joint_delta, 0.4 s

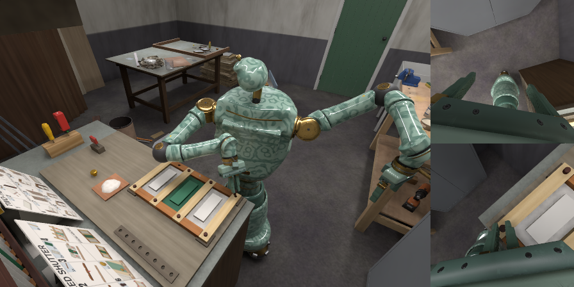R joints 82 24 -81 139 91 -112 101, 352 0 95, 34 33 -88, 71 -71 1, 14. L joints 41 131 -39 113 149 -91 67, 282 538 217, 0 0 -100, 70 -71 0, 110. Torso joints 284. Base. Camera 978 119 827, -75 -26 -61, -34 94 1

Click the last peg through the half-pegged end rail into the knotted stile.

R490494489503485498509492 B500500500
